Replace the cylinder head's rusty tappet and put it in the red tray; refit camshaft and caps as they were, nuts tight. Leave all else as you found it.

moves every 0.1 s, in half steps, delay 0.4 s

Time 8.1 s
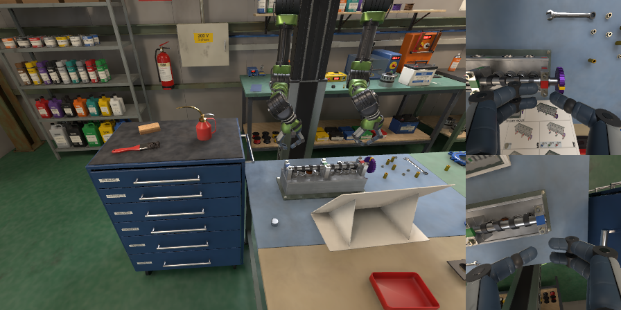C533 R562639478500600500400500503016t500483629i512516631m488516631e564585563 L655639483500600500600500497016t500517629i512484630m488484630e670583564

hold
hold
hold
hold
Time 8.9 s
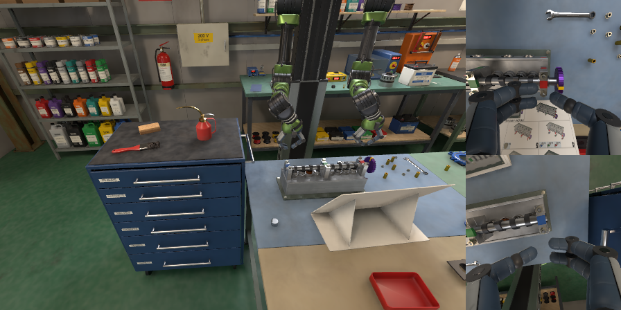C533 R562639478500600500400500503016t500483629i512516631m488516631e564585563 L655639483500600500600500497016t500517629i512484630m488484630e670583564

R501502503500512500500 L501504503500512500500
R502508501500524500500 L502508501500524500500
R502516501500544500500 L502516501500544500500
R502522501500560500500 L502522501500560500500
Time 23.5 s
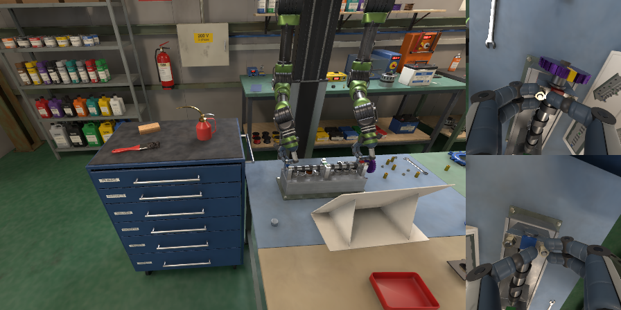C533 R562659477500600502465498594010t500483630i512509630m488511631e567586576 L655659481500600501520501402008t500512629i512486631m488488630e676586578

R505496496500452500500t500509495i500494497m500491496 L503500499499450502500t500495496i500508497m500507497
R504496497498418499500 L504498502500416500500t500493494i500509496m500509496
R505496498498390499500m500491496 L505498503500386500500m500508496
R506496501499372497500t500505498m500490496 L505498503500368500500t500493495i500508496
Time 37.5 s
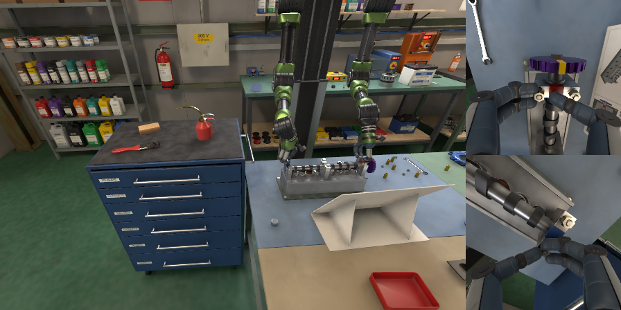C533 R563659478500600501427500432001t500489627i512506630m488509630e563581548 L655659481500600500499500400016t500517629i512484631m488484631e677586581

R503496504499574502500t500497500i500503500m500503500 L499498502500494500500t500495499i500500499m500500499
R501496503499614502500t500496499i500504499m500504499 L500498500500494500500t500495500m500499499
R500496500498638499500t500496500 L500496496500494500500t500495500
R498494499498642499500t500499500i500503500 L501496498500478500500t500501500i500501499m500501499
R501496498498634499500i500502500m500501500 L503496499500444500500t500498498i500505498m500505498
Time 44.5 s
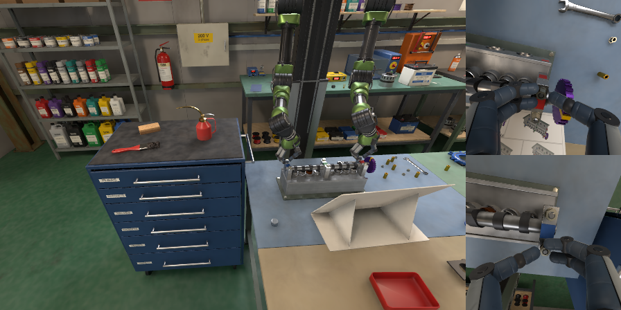C533 R563658478499600501402499482010t500486628i512510630m488516631e563583556 L656658482499600501600501505015t500517630i512485631m488484631e668582559

R499498493496636500500t500505500i500495500m500495500 L499500497497636501500t500495500m500505500
R501498494496624500500t500505500i500495500m500495500 L497500496496624503500t500495500i500505500m500505500
R500498496494598499500t500499500i500495500m500495500 L498502499496598503500t500495500i500501500m500505500
R500500500494558499500t500499500i500495500m500499500 L498502499t500495500i500500499m500500499
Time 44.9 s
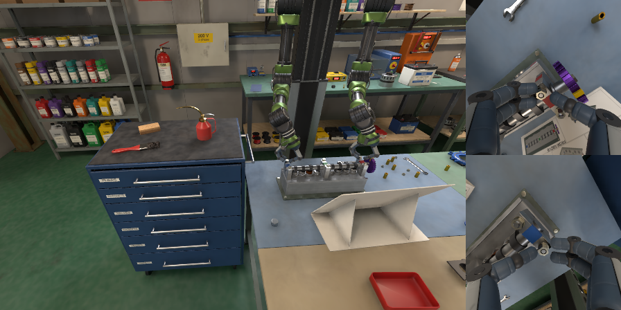C533 R562659478499600502422498563016t500483629i512518630m488516631e566586569 L656658482500600502568501427017t500517630i512484631m488484631e673585571

R500500500496522500500i500495500 L500502500497520501500t500495500m500499500
R501498498497500501500i500495500 L501500498499498502500t500495500
R502498496499478502500i500495500 L503500499499476502500t500498498i500504498m500503499
R503498499500442500500t500503498i500498498m500497498 L504500500499442502500t500496496i500508497m500506498
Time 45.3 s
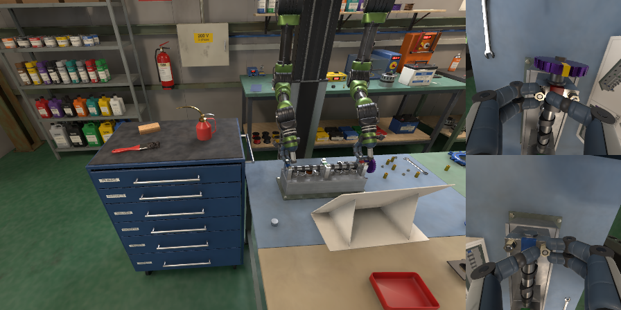C533 R562659477500600502480498598008t500487630i512511631m488512631e568586577 L655659481500600501505501400007t500511630i512486632m488489631e677586580

R504498500500410500500t500507496i500496497m500494497 L505500503500408500500t500493494i500511495m500510496
R506496501501384498500t500510494i500494495m500491496 L505498503500382500500i500509495
R506496501498368499500t500508495 L505498503500366500500i500509496m500508497
R507496504499360497500i500493496 L507498504498356499500m500506497
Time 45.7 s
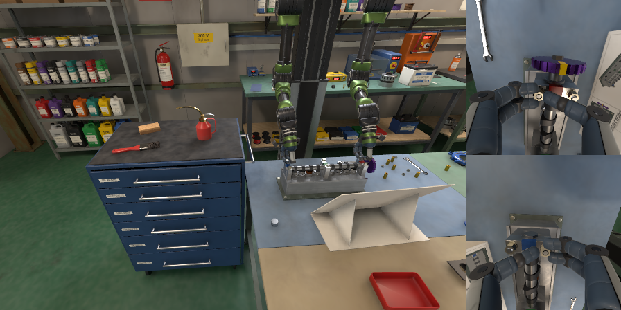C533 R562659477500600501478499597007t500486630i512508632m488513631e568586578 L655659481500600500508500400005t500508629i512485631m488488630e677586580

R506494506499356497500t500507496m500491496 L506498506499354497500
R505496507501356498500 L505498507499354497500
R504496509501356498500 L502498508501354498500
R503496511501358498500 L501498507500354500500
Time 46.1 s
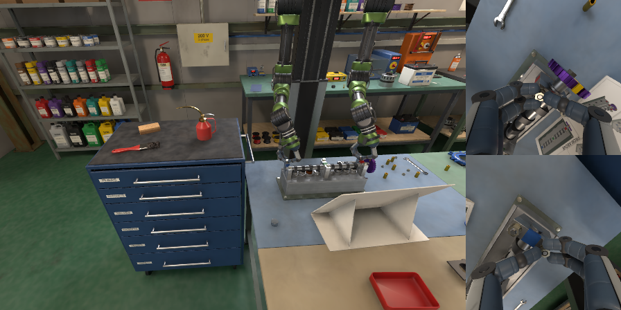C533 R562659477499600501421498561003t500489628i512507630m488512631e567586572 L656659482499600501570501428003t500508629i512486631m488491630e674586575

R502498510504364497500t500506497i500495497m500493497 L498500508501358498500t500494496i500507497m500504498
R502498510504404497500t500502499i500498499m500497499 L499500506503400499500t500498498i500503499m500502499
R502498508503458499500t500499500i500501500m500501500 L500498504503456499500t500501500i500499500m500499500
R502496505500532500500t500498500i500502500m500502500 L502498501502532501500t500502500i500497500m500497500
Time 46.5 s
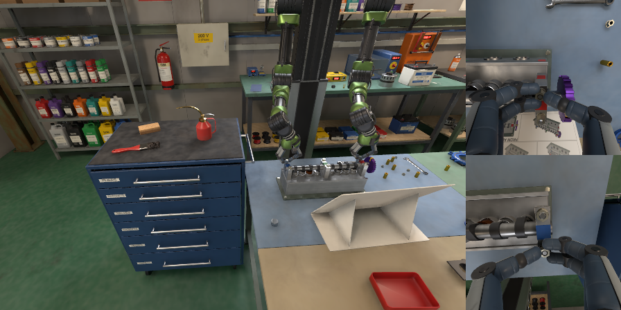C533 R563659477499600499402499480003t500489628i512507631m488511631e564584559 L656659482499600500600501506003t500508629i512486631m488491630e669583562

R501494503500590500500t500496500i500503500m500503500 L502496501500590500500t500503500i500496500m500496500
R499494502500628500500t500495500i500504500m500504500 L501494498500628500500t500504500i500495500m500495500
R500496500500642500500t500498500m500503500 L501494498498642499500t500506500i500497500
R500498500500646500500i500503500 L499496497498646499500i500501500m500497501
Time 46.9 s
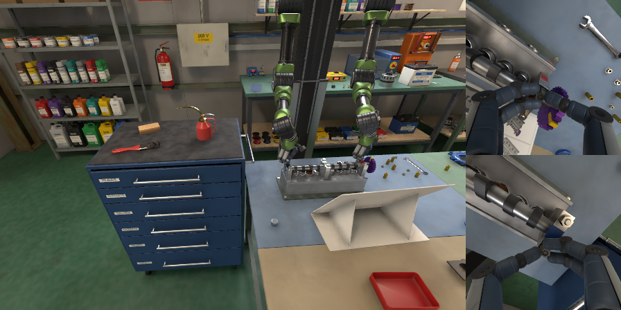C533 R563659478500600500424500436005t500488628i512508631m488513631e563582550 L656659483500600500584500555005t500510629i512486631m488491630e668580553

R501498498498648499500i500502499 L499500497498646499500m500498501
R500498496498648499500i500503499 L499500497498646499500
R500498496497646501500t500502501i500496499m500496499 L497500496497646501500t500497500i500503499m500503500
R500500496497638501500t500503501i500495500m500494499 L497500496497636501500t500495500i500505500m500505500
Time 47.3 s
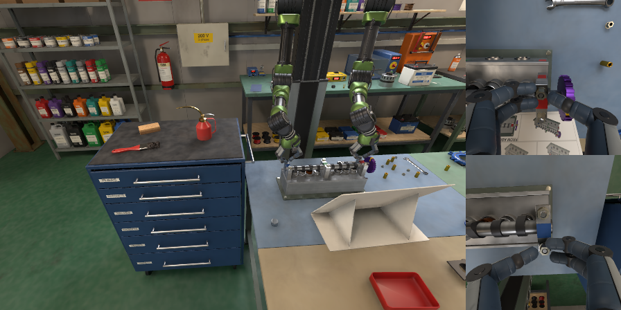C533 R563658478499600501400499500012t500484628i512512631m488516631e564584559 L656658482499600501599501485014t500515629i512482631m488486630e669583562

R500500496496626500500t500504501 L497500496496624503500i500505500
R500500496494602499500t500499501i500495501m500495500 L499502497496600503500t500495500i500505500m500505500
R500500500494562499500t500501500i500499500m500499500 L498502499496560503500t500495500i500499500m500499500
R500500500496524500500t500504497i500498498m500496497 L499502502496524503500
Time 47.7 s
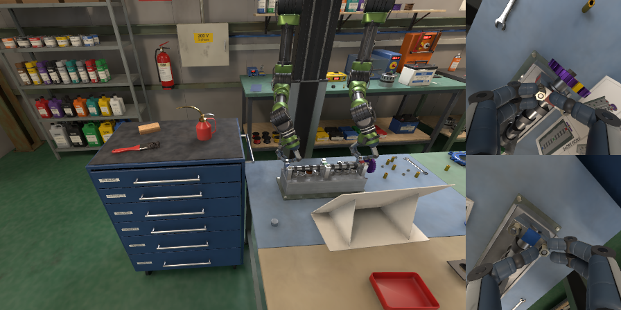C533 R562659477499600502435498576011t500486629i512512630m488515631e566586572 L655658482500600502552501415014t500516629i512485631m488486630e674586574

R501498498497502501500t500508495i500496497m500494496 L500502500499500502500t500495500
R504498497499480502500 L503500499499480502500t500500499i500502500m500502500
R504496497500446500500i500497498m500493496 L504500500502444501500t500497497i500505498m500505498
R504496500500414500500i500497498m500491496 L505500503500412500500t500494495i500508497m500509496
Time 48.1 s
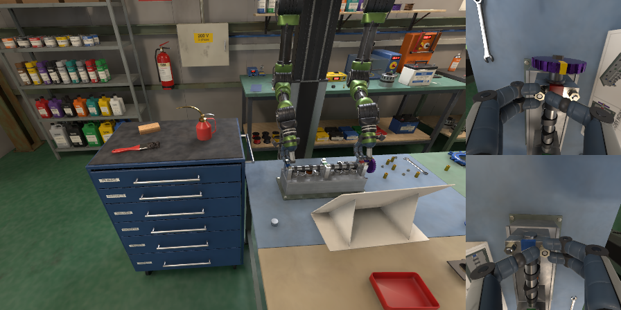C533 R562659477500600501483499599006t500487630i512508631m488512632e568586578 L655658481501600500502500400005t500510629i512487631m488489631e677586580

R506496501500386500500t500505497i500496498m500493496 L505500503500384500500t500492495i500508497m500509496
R507494504498370499500t500506496m500493496 L505498503498366499500i500507497
R506494506499362497500 L506498506498356499500
R505494507499358497500t500507497i500495498m500492496 L505498507498354499500
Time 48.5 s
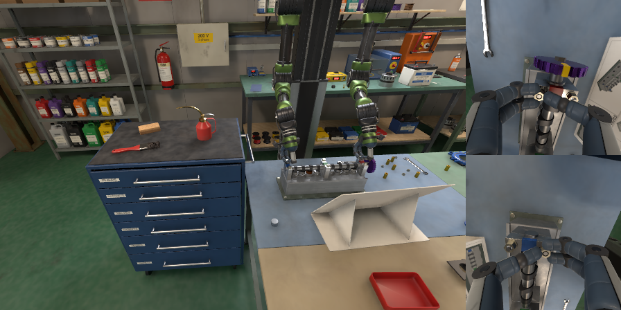C533 R562659477500600501467499594002t500490628i512507629m488512631e568586578 L655659481500600501519501402003t500508628i512487630m488488630e677586580

R504494509501358498500 L505498507498352499500
R503496511501358498500 L502498508500352500500
R502498510501358498500t500508495i500494497 L501500507501352498500
R498500508501360498500 L496502507503356499500
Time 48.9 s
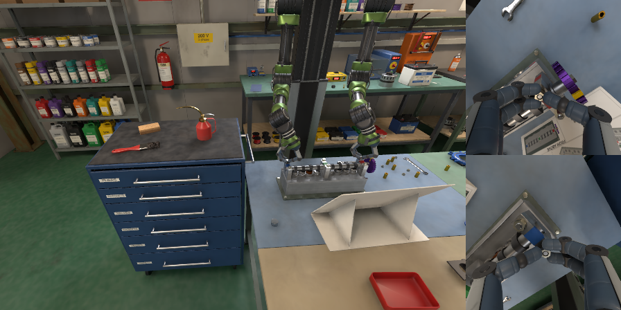C533 R563659477499600500411499545002t500490628i512507629m488512631e566586569 L656659482499600500582501443002t500508628i512488630m488490630e673585572

R498500508503396499500 L497500505503392499500
R499498506503442499500 L498500504503440499500
hold
L499500502501494498500
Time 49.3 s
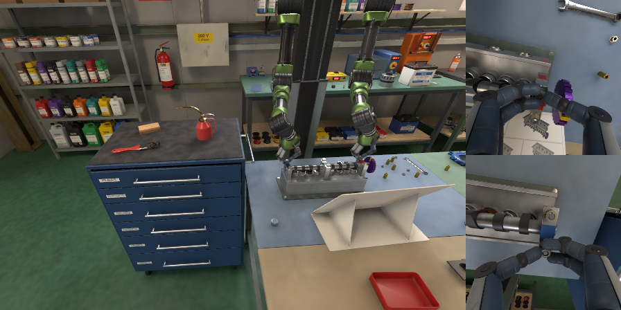C533 R563659478500600499407499462002t500490628i512507630m488512631e563583556 L656659483499600499597501526001t500508628i512488630m488491630e669582560

hold
hold
R499498506500506500500m500491495 L499500502500504500500t500494496i500505498m500505498
R499498506500516500500t500505496i500497498m500493496 L499498502500514500500t500497498i500502499m500502499
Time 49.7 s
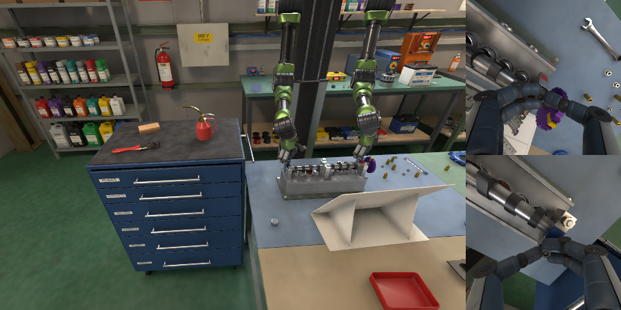C533 R563659478500600500427500432001t500490628i512506630m488512631e563581549 L656659483499600500581501558001t500508628i512489629m488491630e668580553

R500496504499556502500t500499499i500503500m500499498 L500498500500554500500t500501500i500499500m500499500
R500494504499600502500t500494501i500509501m500503499 L500496500498598499500t500502500i500498500m500498500
R499494502497632501500t500493501i500510501m500504499 L501494498498632499500t500503500i500497500m500496500
R497492501498644499500t500493501i500510501m500504499 L501494498498644499500t500503499i500496500m500495500
R498494499498648499500t500497501i500507501m500502500 L499496497498646499500t500505500i500495501m500494501
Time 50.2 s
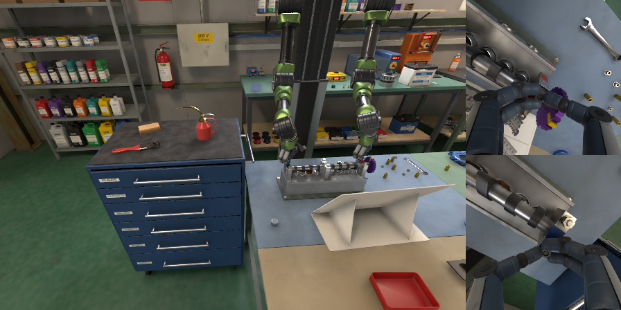C533 R563659478500600501425501433002t500490628i512506630m488512631e563581549 L656659483499600500582500557002t500509628i512489630m488491630e668580553

R500496496498648499500i500502500 L499498497498646499500t500506501i500498501
R501498494498648499500i500499500 L498500495498646499500t500504501i500500501
R501498494496646500500t500504500i500496500m500496500 L498502495497644501500t500496501i500504501m500504501
R500500496496636500500t500505500i500495500m500495500 L499502497497634501500t500495500i500505500
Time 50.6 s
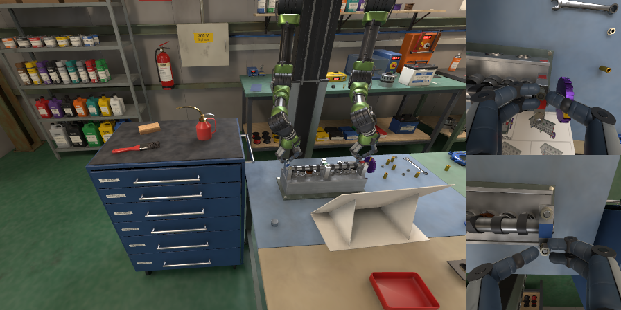C533 R563658478499600501400499492014t500484629i512515630m488515630e564584559 L656658482499600500600501494009t500512629i512486630m488488630e669583562

R502500496496624500500t500505500i500495500 L499502497496624503500t500495500i500505500m500505500
R500498496494598499500i500495500m500495500 L498500499495598502500t500495500i500501500m500506500
R501500498t500499500i500495500m500500501 L500500500t500495500i500500499m500500499
R500498500496522500500i500495500m500501500 L502500501497520501500t500495500
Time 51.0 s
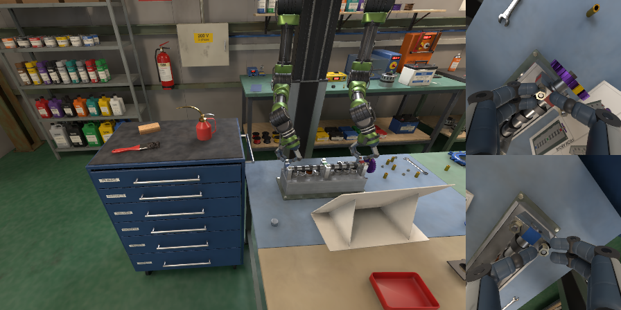C533 R562659477499600503429498571015t500483630i512517631m488516630e566586572 L655658482500600502560502420015t500516629i512484631m488484631e674586574

R501498498497500501500i500495500 L503500499499498502500t500499499i500503498m500502499
R504498497499478502500i500495500m500500499 L504500497501476503500t500497497i500507497m500505498
R504496500499442502500t500504498i500498498m500496498 L504500500501440503500t500494495i500510496m500509497
R506496501500410500500t500508496i500496497m500493497 L506498501502408501500t500492494i500511495m500510495
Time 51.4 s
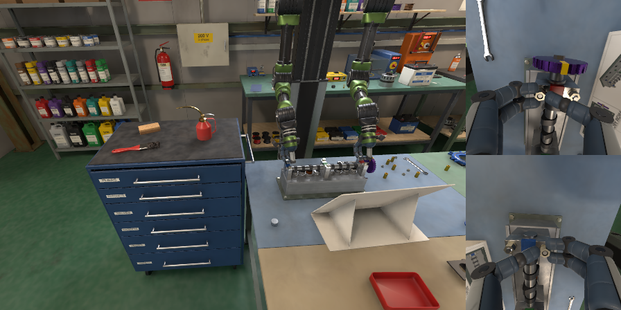C533 R562659477501600501483499598007t500487630i512511631m488512631e568586578 L655659481500600500502500400006t500510630i512485632m488489631e677586581

R506496501501384498500t500510494i500494495m500491496 L506498501500380500500m500508496
R506496501501368498500t500508495i500495496m500494497 L508498502500364500500
R507496504499360497500i500494496m500492496 L507498504498356499500
R505496507499358497500 L507498508499354497500
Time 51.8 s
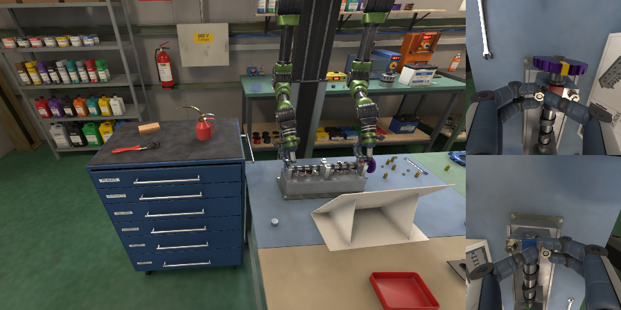C533 R562659477499600501472499596007t500486630i512507631m488513631e568586578 L655659481500600500513500401004t500508629i512485631m488489631e677586580

R505496507499358497500 L504498509499354497500
R504496509501356498500 L504498509501354498500
R503496511501356498500 L502498510500354500500
R502498510501362498500t500506497i500495498m500493497 L500498509503358499500t500494496i500507496m500504498
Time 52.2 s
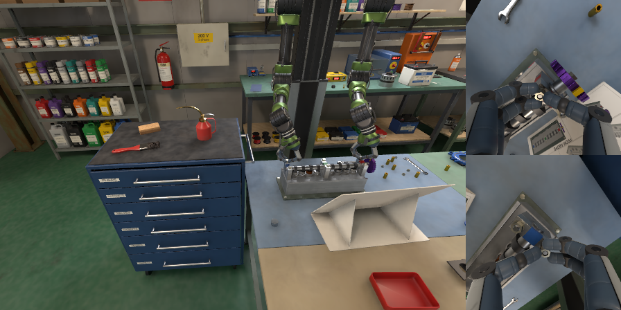C533 R563659477499600501415499553003t500489628i512507630m488512631e566586569 L656659482499600501577501436003t500508628i512485631m488492630e673585572

R502498510503404499500t500502499i500498499m500497499 L498498508503400499500t500498499i500502499m500501500
R501498507503458499500t500499500i500501500m500501500 L499498506503456499500t500501500i500498500m500499500
R502496505502532501500t500498500i500502500m500502500 L498496504500532500500t500502500i500496500m500497500
R501494503499590502500t500496500i500503500m500503500 L499494502500590500500t500503500i500495500m500496500
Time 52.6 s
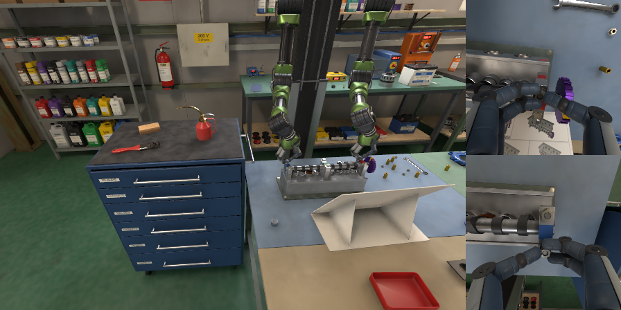C533 R563659478499600500405499470003t500489628i512507630m488512631e563583556 L656659482499600499598501517001t500508628i512487631m488493629e668582559

R499494502499628502500t500496500i500503500m500504500 L500494500500628500500t500504500i500495500m500495500
R500496500500644500500t500498500i500503499 L501494498500644500500t500506500i500498500m500493501
R501498498498648499500i500503499m500501500 L501498498498648499500t500506501i500501500m500493501
R499500497498648499500 L500500496498648499500t500504501i500503500
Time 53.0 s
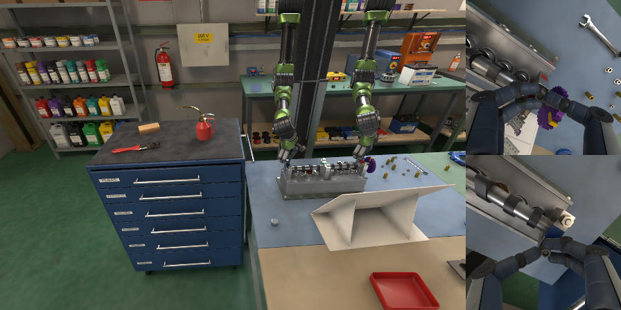C533 R563659478500600500421500438006t500488628i512509631m488513631e563582550 L656659483500600500586500552005t500510628i512485631m488492630e668580554

R499498497497648501500 L500500496498648499500m500499501
R499498497497646501500t500502501i500498501m500496500 L499500497497646501500t500497500i500503500m500503500
R499500497497636501500t500504501i500496501m500495500 L499500497497638501500t500495500i500505500m500505500
R500500496496626500500m500495500 L499500497496626500500i500505500m500505500
